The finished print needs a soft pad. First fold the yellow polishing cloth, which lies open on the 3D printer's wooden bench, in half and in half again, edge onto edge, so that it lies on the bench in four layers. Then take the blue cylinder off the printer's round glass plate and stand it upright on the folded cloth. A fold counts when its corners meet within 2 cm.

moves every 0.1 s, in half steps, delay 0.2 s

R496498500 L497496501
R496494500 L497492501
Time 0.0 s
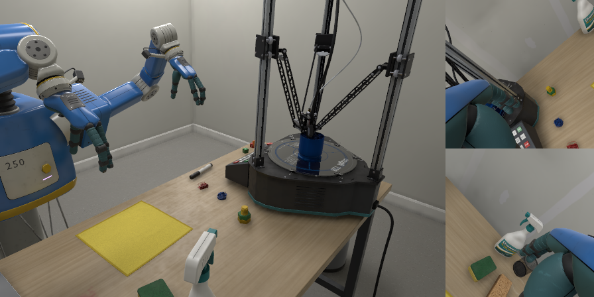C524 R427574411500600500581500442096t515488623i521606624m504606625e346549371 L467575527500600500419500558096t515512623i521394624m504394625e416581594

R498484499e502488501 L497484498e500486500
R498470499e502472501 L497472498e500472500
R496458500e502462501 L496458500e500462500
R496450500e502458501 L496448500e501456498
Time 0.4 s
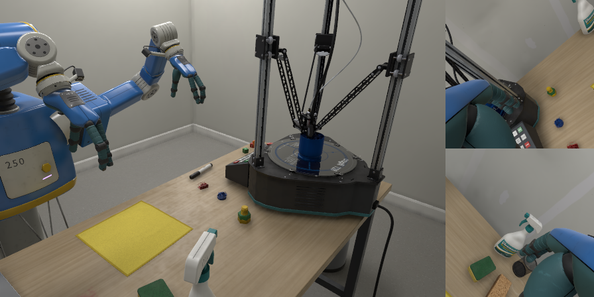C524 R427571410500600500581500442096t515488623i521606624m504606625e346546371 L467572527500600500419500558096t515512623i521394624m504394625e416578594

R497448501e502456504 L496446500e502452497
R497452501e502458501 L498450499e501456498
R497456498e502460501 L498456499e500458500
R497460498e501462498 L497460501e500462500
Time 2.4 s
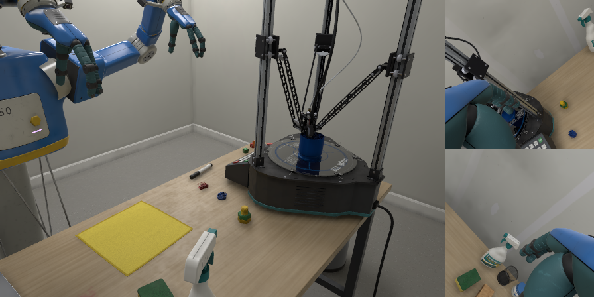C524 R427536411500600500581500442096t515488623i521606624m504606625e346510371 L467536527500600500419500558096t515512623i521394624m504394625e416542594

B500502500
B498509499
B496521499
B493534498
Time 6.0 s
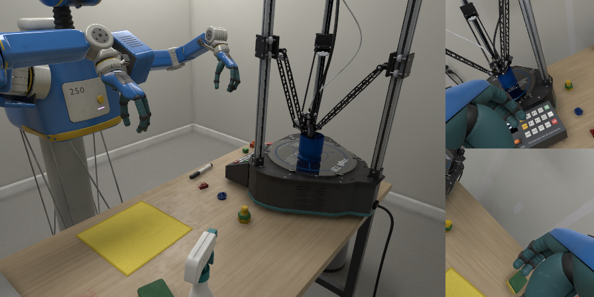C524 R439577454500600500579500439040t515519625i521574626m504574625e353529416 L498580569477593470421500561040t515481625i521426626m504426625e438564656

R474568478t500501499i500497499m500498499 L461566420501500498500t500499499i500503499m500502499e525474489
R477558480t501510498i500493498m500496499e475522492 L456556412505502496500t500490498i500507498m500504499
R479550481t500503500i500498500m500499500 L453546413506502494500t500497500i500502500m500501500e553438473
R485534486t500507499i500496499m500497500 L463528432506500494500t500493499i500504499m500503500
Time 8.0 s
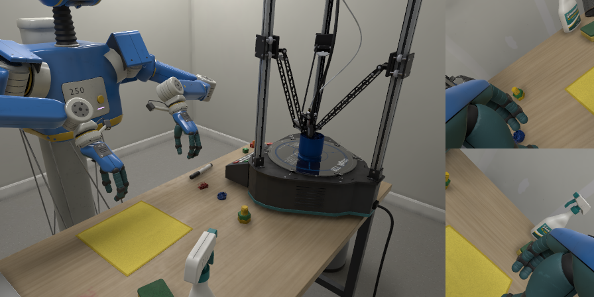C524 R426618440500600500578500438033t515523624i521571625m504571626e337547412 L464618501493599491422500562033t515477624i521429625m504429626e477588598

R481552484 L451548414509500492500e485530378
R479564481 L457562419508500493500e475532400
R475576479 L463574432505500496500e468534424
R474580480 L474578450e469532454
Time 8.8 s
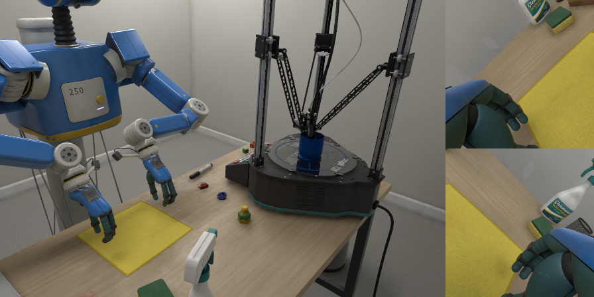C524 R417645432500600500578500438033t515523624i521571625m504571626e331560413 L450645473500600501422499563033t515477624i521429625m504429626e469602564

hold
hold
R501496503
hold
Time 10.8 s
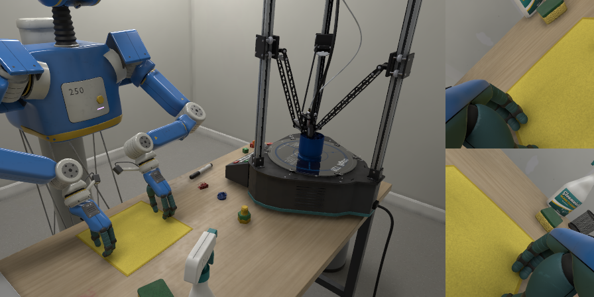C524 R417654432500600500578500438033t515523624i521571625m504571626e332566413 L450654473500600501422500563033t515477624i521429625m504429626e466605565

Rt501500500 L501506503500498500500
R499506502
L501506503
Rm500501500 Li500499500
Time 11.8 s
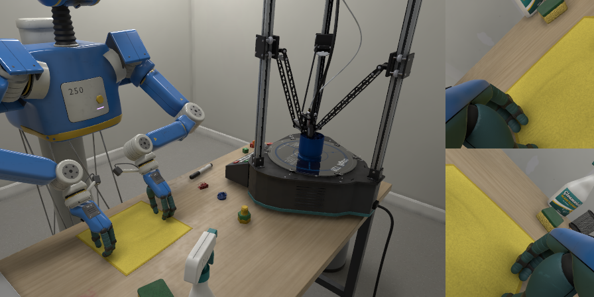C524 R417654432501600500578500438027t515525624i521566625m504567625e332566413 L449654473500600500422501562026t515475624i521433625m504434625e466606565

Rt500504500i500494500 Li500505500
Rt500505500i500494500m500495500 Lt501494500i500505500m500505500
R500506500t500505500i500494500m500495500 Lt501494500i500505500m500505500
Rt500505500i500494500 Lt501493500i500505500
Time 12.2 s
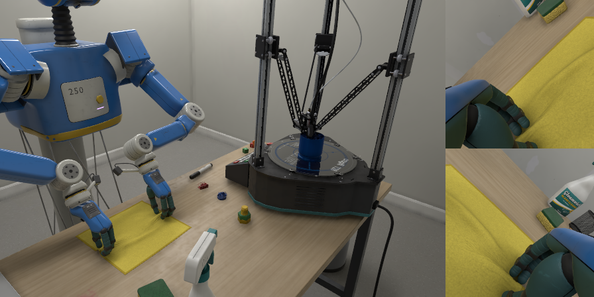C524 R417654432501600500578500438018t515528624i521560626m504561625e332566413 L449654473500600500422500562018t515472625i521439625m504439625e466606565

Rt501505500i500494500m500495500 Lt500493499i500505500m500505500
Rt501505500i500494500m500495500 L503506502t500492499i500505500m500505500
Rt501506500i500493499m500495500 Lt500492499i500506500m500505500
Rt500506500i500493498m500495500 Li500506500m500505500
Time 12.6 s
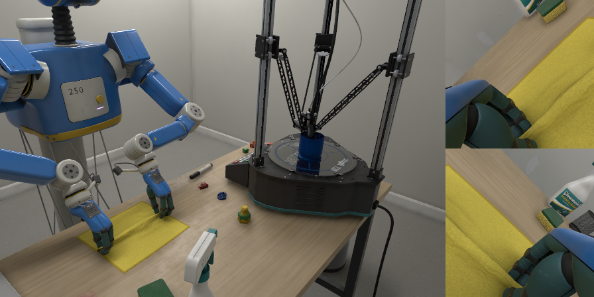C524 R417654432501600500578499438008t515532625i521554626m504555625e332566413 L449654473500600500422500562007t515467625i521444626m504445625e466606565

R497506501t500501500m500495500 Lt500495500i500506499m500505500
Rm500495500 Lt500495500i500506498m500505500
R498504499t501503499i500501500m500499500 Lt500496500m500505500
Rt502515496i499494498m500498498 Lt501487495i499511496m500504498
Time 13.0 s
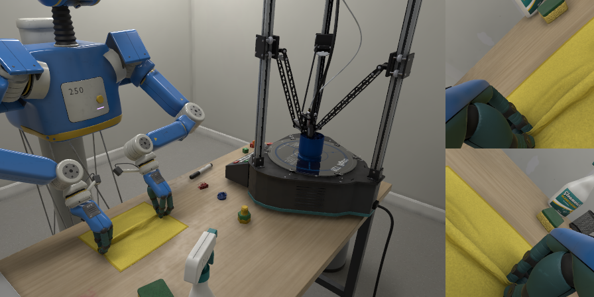C524 R417654432501600500578500438000t515534625i521548625m504550625e332566413 L450654473500600500422501562000t515462625i521449626m504450626e466606565

Rt503527490i498486494m500495496 L498508503t503474489i497518492m501508495
R498506499t504534484i497480489m501491494 Lt505465482i496524488m501511493
Ri497479489
hold
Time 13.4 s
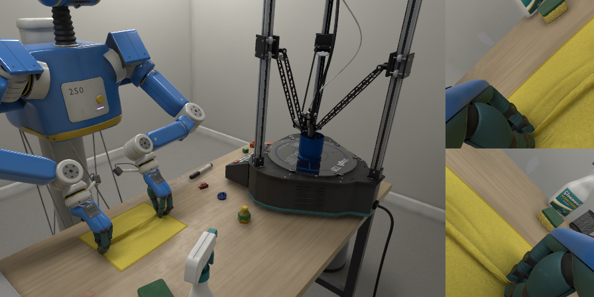C524 R417654433501600500578500438000t514537624i522549625m504550625e332566413 L450654473500600500422501562000t515462625i523450626m505452625e466606565

Rt505532485
hold
R500500500 L500502504
R499482502 L499484506
R498458503499500502500 L500460507502500501500
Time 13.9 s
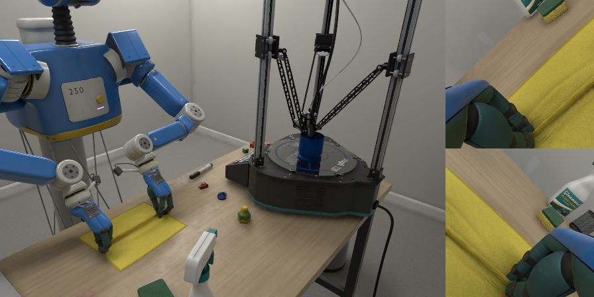C524 R417654432500600500578500438000t515538624i522549625m507550625e332566413 L450654473500600500422500562000t515462625i522450626m503453624e466606565

R494432506501500503500 L497434510502500501500
R491420508503500506500 L492422514504500505500
R487416514505500507500 L489418515505500507500e520470486
R485420514507500508500 L486422515508500509500
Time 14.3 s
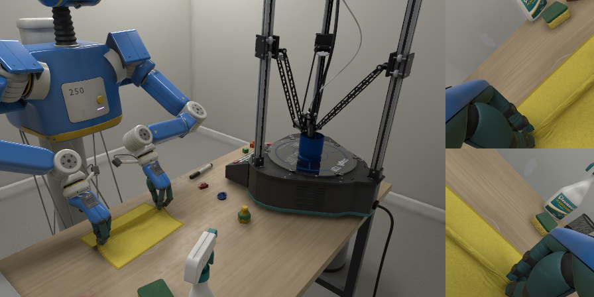C524 R416643433498600501578502438000t515538624i522549625m507551625e330558413 L449643474498600502422498562000t515462625i522450626m503453624e468603564

R483424513507500511500 L486424515508500509500
R485432514507500511500 L485432514508500509500
R489448512507500508500 L489448512507500508500
R491464508504500505500 L492464509e511474488
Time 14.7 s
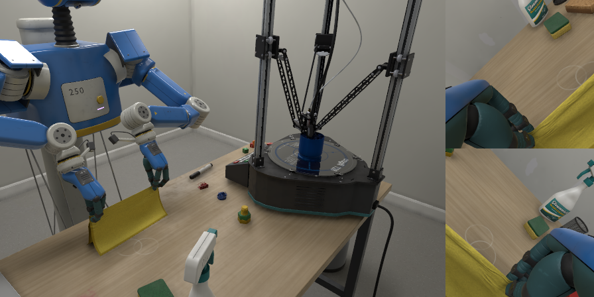C524 R413627436491599506578511438000t515538624i522549625m507551625e327547413 L445627477491599507422489562000t515462625i522450626m503453624e471597560

R495480504 L496480507503500502500e513478494
L500492504502500501500
hold
hold
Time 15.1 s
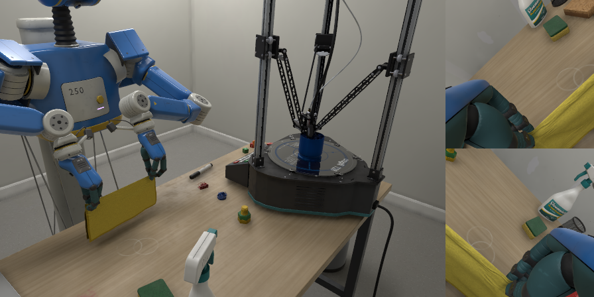C524 R411623437489599508577514438000t515538624i522549625m507551625e325544414 L444623478489599509423486562000t515462625i522450626m503453624e472594559

hold
hold
R515502490 L515504490
R531512479 L531512479498500499500
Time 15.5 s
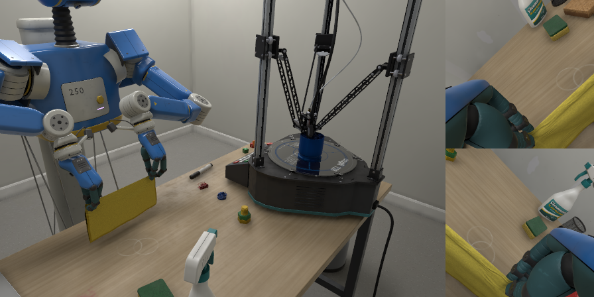C524 R412623437489599508577514438000t515538624i522549625m507551625e325544414 L444623478489599509423486562000t515462625i522450626m503453624e472594559

R540526470498500499500 L541526469497500498500
R544538468498500496500 L545538466496500495500
R544546468496500495500e538530494 L545546466494500494500
R542548467495500493500e535530495 L543550470494502494500
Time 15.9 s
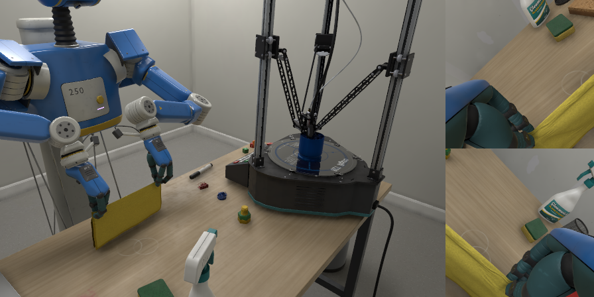C524 R419628431490599508578513438000t515538624i522549625m507551625e331549413 L452628472490599508422488562000t515462625i522450626m503453624e472594559

R541548469495500493500 L543552470494502494500
R541550469495500493500 L544552468493500492500
R541550469494500494500 L541550469493500492500
R540548468494500494500 L540550470494500494500e493504489
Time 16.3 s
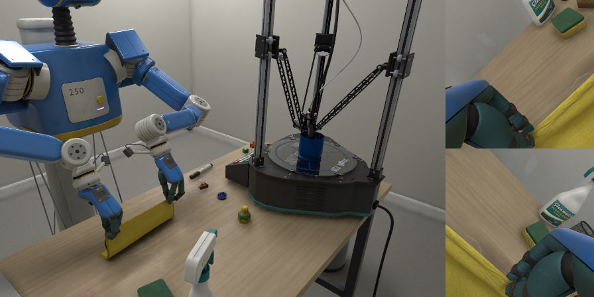C524 R429639424494600505578507438000t515538624i522549625m507551625e339556412 L462639465495600504422493562000t515462625i522450626m503453624e471596558

R535542472494500494500 L537544473494500494500
R529536478496500495500 L532536477
R523526484496500495500 L523528484496500495500
R516516488 L516518488
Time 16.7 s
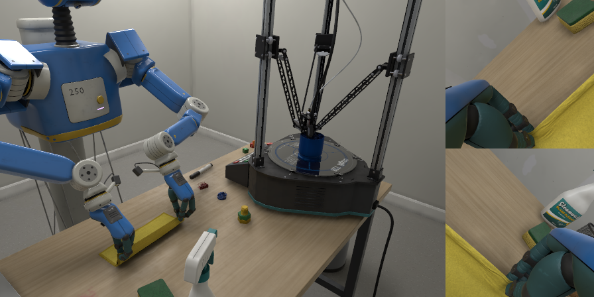C524 R437649417498600502578503438000t515538624i522549625m507551625e345563413 L469649458498600501422498562000t515462625i522450626m503453624e469597556

R507508495 L507508495
hold
hold
L501498503
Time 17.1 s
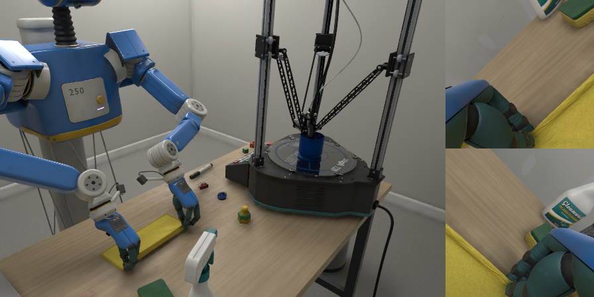C524 R439652415499600500578501438000t515538624i522549625m507551625e347566413 L472652456500600500422500562000t515462625i522450626m503453624e468598555

Rt504531485i497480490 L501498503t504466483i496523488m502508495
Rt503521491i498489495m498496497 Lt503477490i497513494m501501498
Rt501500498i499508500m498511500 Lt501499498i499494500m500487501
Rt501485501i500519501m499518501 Lt501515500i500481500m500478502
Rt501481501i499523500m499517501 Lt502518500i503480500m500478501
Ri500519499m499514500 Lt501519500i502481499m502485500
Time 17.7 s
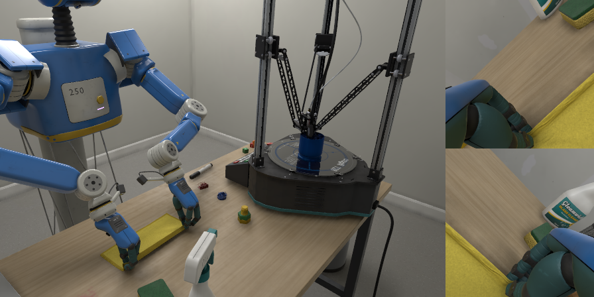C524 R439652415499600500578501438000t514539623i521552625m505555624e347566413 L472652456500600500422500562000t514461624i519447626m503447624e468598555

Rt500492500i500509499m499507500 Lt500508500i501491500
Rt500498500i500502500 Li500497500m501498500
hold
Lt500499500i499501500
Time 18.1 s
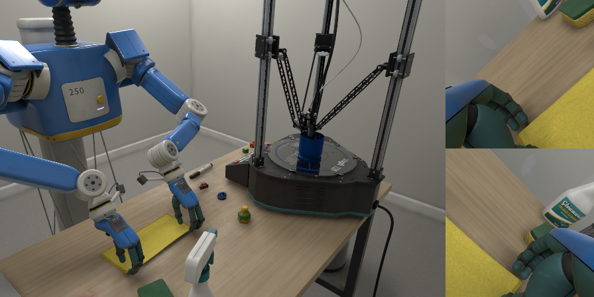C524 R439652415499600500578501438036t515521625i521573625m504572625e347566413 L472652456500600500422500562037t515479624i522427625m504428625e468598555

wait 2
R501492503 L499492502
R501472503 L499474502
R501452503502506497500 L499454502500502500500
R506450506517526491500 L495448504500510500500
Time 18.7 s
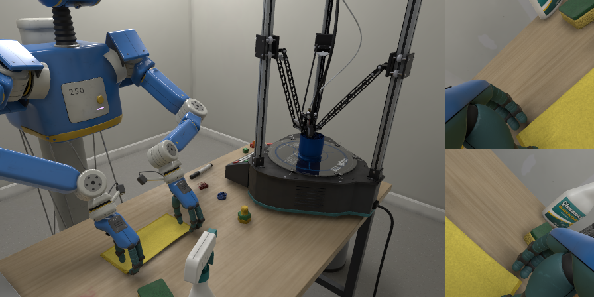C524 R439651415499600500578501438036t515521625i521572625m504572625e346564413 L472651456500600500422500562036t515478624i521428625m504428625e469598555

R513460510534548485500 L490454506500520500500
R520474509546568480500 L487472506500528500500
R523488509553580477500 L483486506500532500500
R524494507555584477500 L478492506500532500500
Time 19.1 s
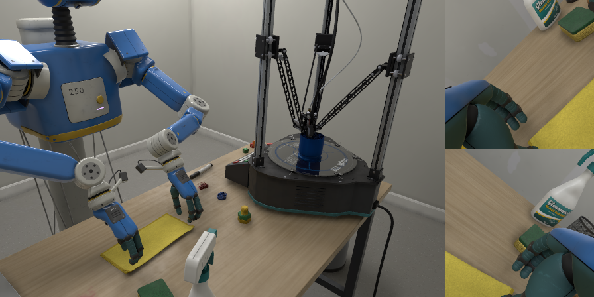C524 R442642417509598516561507421036t515521625i521572625m504572625e345564413 L470642457500600500428500570035t515478624i521428625m504428625e472594557

R522492506553584480500 L476494505500532500500e513486514
R521490500552586482500 L475494507499532502500
R521490500551586483500 L475492507499532502500
R518490497552588486500e510524506 L474494506500532500500
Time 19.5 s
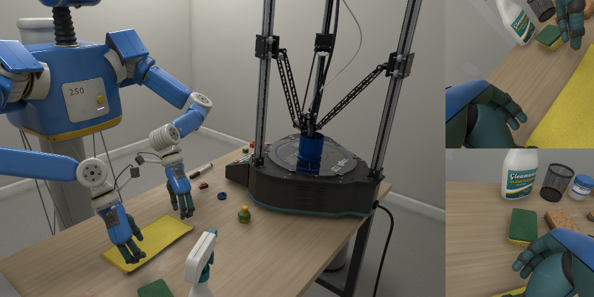C524 R448640418542583537508538408036t515521625i521572625m504572625e345570414 L466641457500600500447500585035t515478624i521428625m504428625e474592561

R516490496551588488500e512522507 L475494504500532500500
R513494494550588490500e514524508 L473496503500534500500
R511496493551588492500 L474496501500534500500
R508496493551590495500 L472498500500532500500
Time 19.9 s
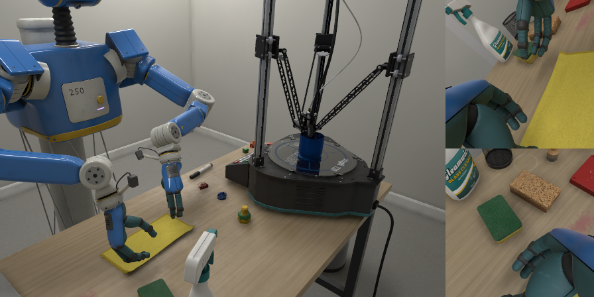C524 R453638417572564528462570439036t515521625i521572625m504572625e347575416 L460640458500600500469500595035t515478624i521428625m504428625e476589562

R507498492550590497500 L473498498499532502500
R507502492550590501500 L473498498499532502500
R505504496551588504500 L473500498500532500500
R502506497549586508500 L474502497500532500500
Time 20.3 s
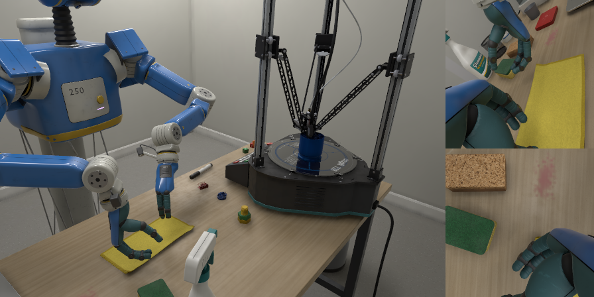C524 R455638414583556498444583502036t515521625i521572625m504572625e350581418 L455640457500600500493500600035t515478624i521428625m504428625e477587562

R501508498548586509500 L473502494500532500500
R502510501547582511500 L476504493500530500500
R501510505548580514500 L475506492500530500500
R501510510547576515500 L477506491500528500500
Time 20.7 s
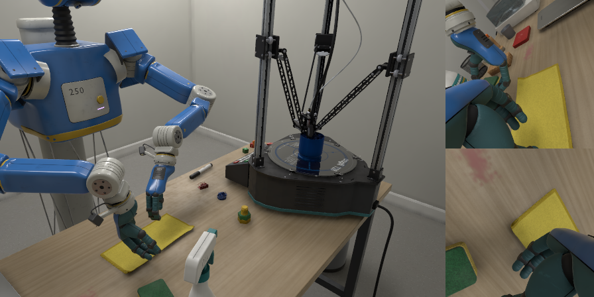C524 R455641412569566471461568563036t515521625i521572625m504572625e355585420 L449641456500600500517500599035t515478624i521428625m504428625e477586559

R502510517546572517500 L478506490499526502500
R502508524543568518500 L480506491499526502500
R503506532542564520500 L481508489500526500500
R503506539539556520500 L484508488500522500500
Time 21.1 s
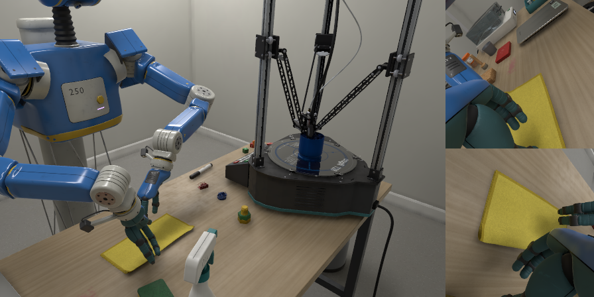C524 R455644414541585466499537593036t515521625i521572625m504572625e360588423 L444643454500600500537500593035t515478624i521428625m504428625e476585554

R503506546537552519500 L483508490500522500500
R500502551533546519500 L486506492500520500500
R500500556530542520500 L487506490500518500500
R499498553526536515500 L489506491500514500500
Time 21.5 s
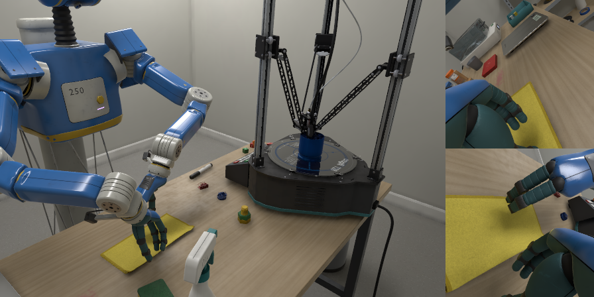C524 R455647423516597480535513593036t515521625i521572625m504572625e363591425 L441645451500600500552500585035t515478624i521428625m504428625e473586549

R501500547522534513500 L490506494500512500500e492498482
R499500537516526509500 L493504496500510500500
R501498526510520506500 L497500498500508500500
R499498513 L498498499
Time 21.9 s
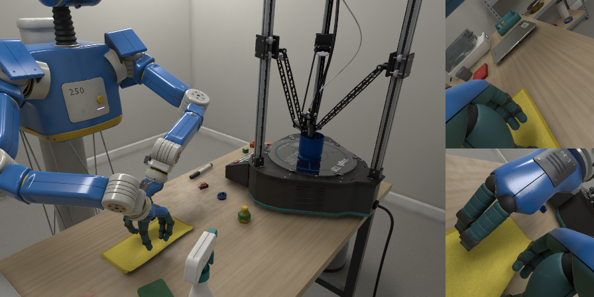C524 R454647433502600496557502582036t515521625i521572625m504572625e362594427 L439647449500600500561500579035t515478624i521428625m504428625e471586546

hold
hold
hold
hold
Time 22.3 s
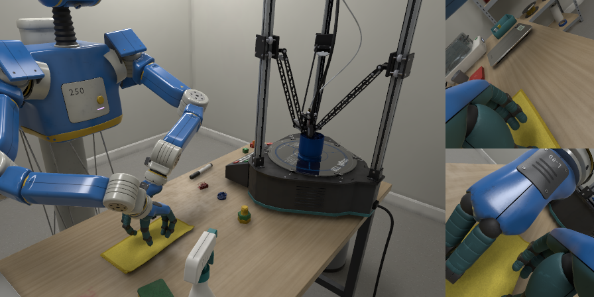C524 R454647436500600499562501578036t515521625i521572625m504572625e361595427 L439648448500600500563500578035t515478624i521428625m504428625e471586545

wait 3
R498502503 L500502504
R497514505 L497514505498498499500
R496522507 L497522505
R497524505 L497524505
R498520503500498500500 L497522505
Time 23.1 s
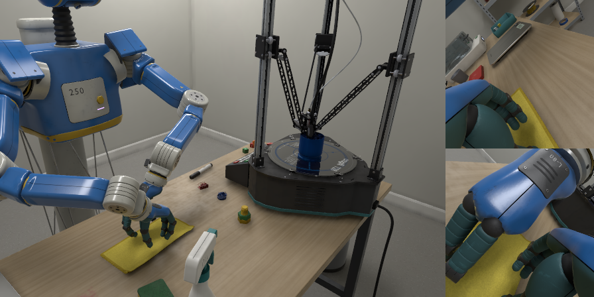C524 R454650436500600499562501578036t515521625i521572625m504572625e361596428 L438651449500600500562500578035t515478624i521428625m504428625e470588546

R498516503 L498518503
R498512503 L498512503
R498510503 L500510504
R499510502
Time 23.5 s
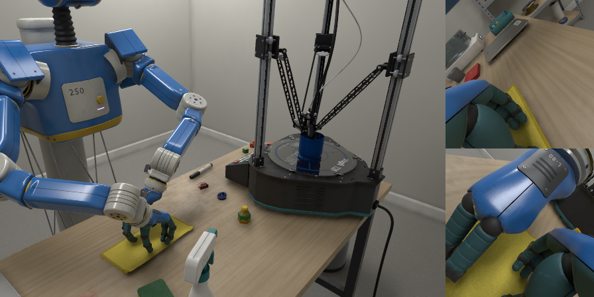C524 R454654436500600500562500579036t515521625i521572625m504572625e361597429 L438654449500600499562501578035t515479624i521429625m504428625e469590546

Rt500501500 L501508503i501499500
hold
R499508502
Rm501500500 Li501499501
hold
Rt500502499
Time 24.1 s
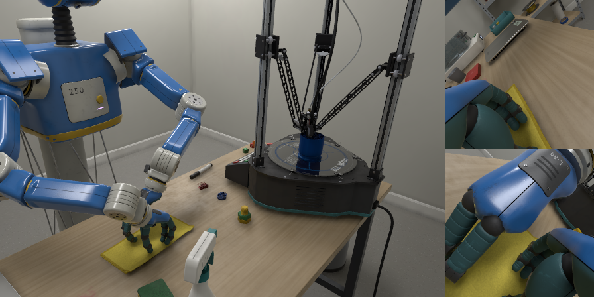C524 R454654437500600499562501579036t515521625i521572625m505572625e362597429 L438654449500600499562501579035t515479624i521429625m504428625e469590546

hold
Rm500501501 Li500498500
Rt500505500i500496500m500496500 L500510504503500499500t500495500i500505500m500505500
Rt500504500 L500508504
Rm500496500 Li500504500
Rt500504500i500496500m499496500 Lt500496500i500505500m500505500
Ri500496500m499496500 Lt500496500i500505500m500505500
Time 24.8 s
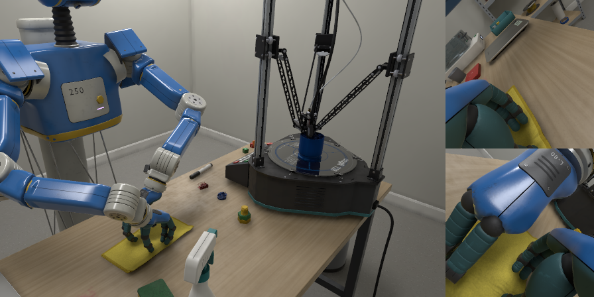C524 R454654437500600500562500579030t515524624i521569625m505568625e362597429 L438654449500600499562501579028t515475624i521432625m504432625e469590545

Ri500496500m500496500 Lt500496500
Rt500504500i500496500m500496500 Lt500496500i500505500m500505500
Ri500496500m500496500 L504510505t500496500i500505500m500505500
Rt500504500i500496500m500496500 Lt500496500i500505500m500505500
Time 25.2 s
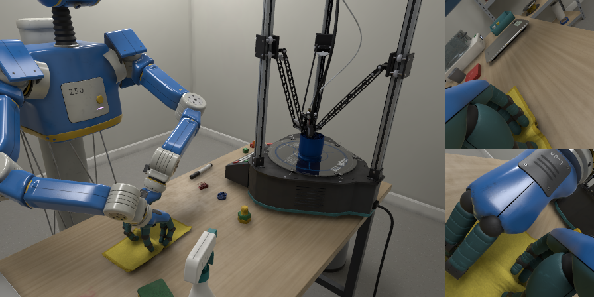C524 R454654437500600499562500579024t515526624i521565625m504564625e362597429 L437654448500600499562501579020t515471624i521436625m504437625e469590545

Rt500504500i500496500m500496500 Lt500496500i500506500m500505500
Rt500505500i500496500m500496500 Lt500496500i500506500m500505500
Rt500505500i500496500m500496500 Lt500496500i500506500m500505500
Rt500505500i500496500m500496500 L503508506t500495500i500506500m500505500
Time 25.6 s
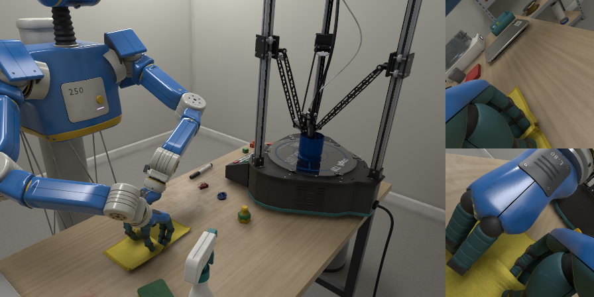C524 R453654437500600499562501579016t515529624i521560625m504559625e362597429 L437654448499600499562501579010t515467624i521441626m504443625e469590545

Rt500505500i500496500m500496500 Lt500495500i500506500m500506500
Rt500505500i500496500m500496500 L504510505t500495500i500506499m500506500
Rt500506500i500495500m500496500 Lt500494499i500502499m500506499
Rt500506500i500495500m500495500 Lt500493498i500506498m500503498
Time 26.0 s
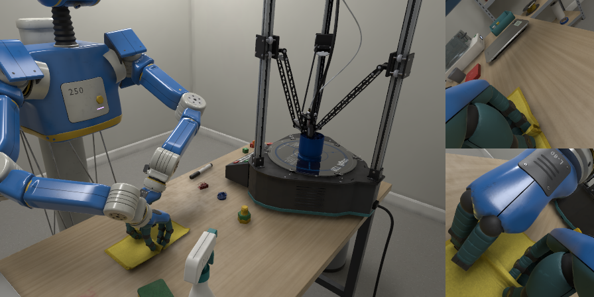C524 R453654436500600499562501579008t516532625i521556625m504555625e362597429 L437654448500600499562501579001t515464625i521447626m504448626e469590545

Rt500506500i500495500m500495500 L505510507t502480493i499514494m501507496
R499508502t500501499i500494499m500495500 Lt504470486i498522490m501510494
R499508502t500509497i500495498m500498499 L503508506t504465483i497525488m501512493
Rt501522493i499487495m501494497
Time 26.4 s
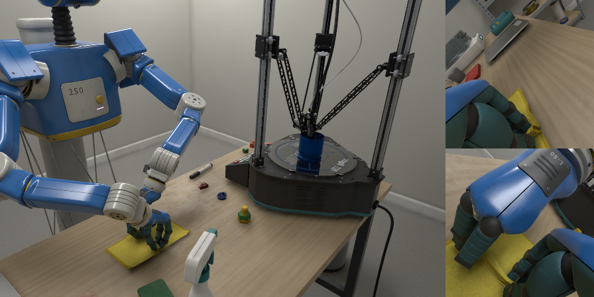C524 R453654436500600499562501579002t516535626i521552626m504551626e362597429 L438654448500600499562501579000t515463625i522448626m504449626e469590545

R500506500t503533486i498481490m501491494
Rt503536484i497478489m501489494
Rt503535483 Lm502511494
hold
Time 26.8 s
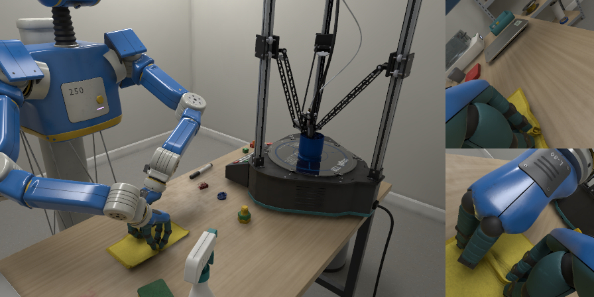C524 R453654436500600499562501579000t516537625i522551626m504549625e362597429 L438654449500600499562501579000t515463625i521449626m503450625e469590545

hold
Ri497476488
R501498503 L502500504
R501478503 L502482504
R500454500 L502458504
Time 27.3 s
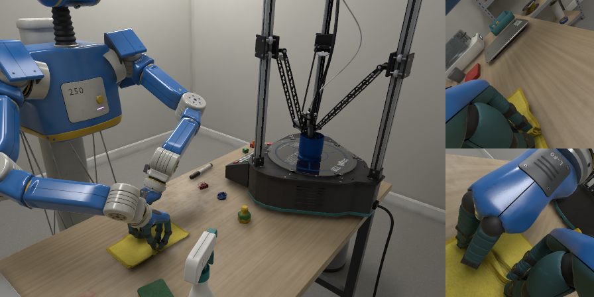C524 R453654437500600500562500579000t516538625i521552626m503548625e362597429 L438654449500600499562501579000t515463625i521449626m502451625e469590545

R497432498 L500434500
R493424496501500498500 L495424497
R491424495 L491426495502500501500
R489428491 L491430492
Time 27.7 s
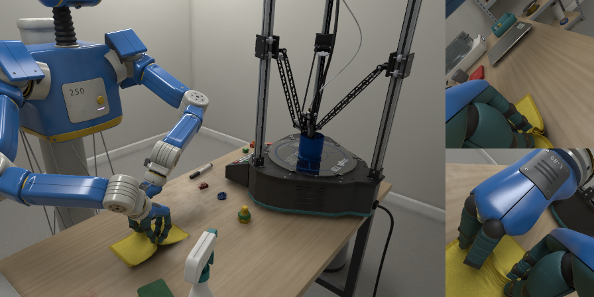C524 R453644436500600500562500579000t516538625i522552626m503547625e360593425 L438645448500600500562500579000t515463625i521449626m502452625e472585545

R491432488 L490432490
R490440490 L488438489e505464484
R491454492 L491452492
R495468497 L493468496
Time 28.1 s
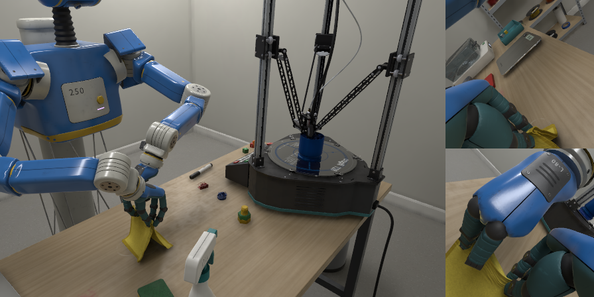C524 R451630434500600500562500579000t516538625i522552626m503547625e358587422 L436630446500600501562500579000t515463625i521449626m502452625e473577542

R498484499
hold
hold
hold
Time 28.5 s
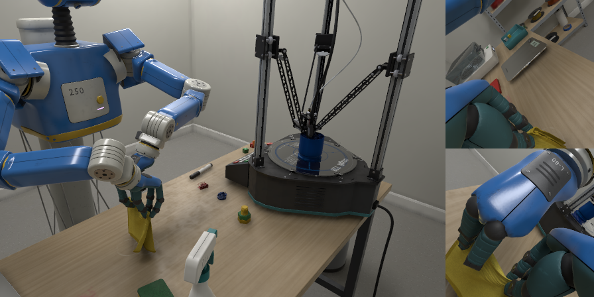C524 R450625433500600500562500579000t516538625i522552626m503547625e357585421 L435625445500600501562500579000t515463625i521449626m502452625e473575541

hold
R511506518 L511506518498500499500
R524514535 L522514534
R536520549 L534518550498498499500
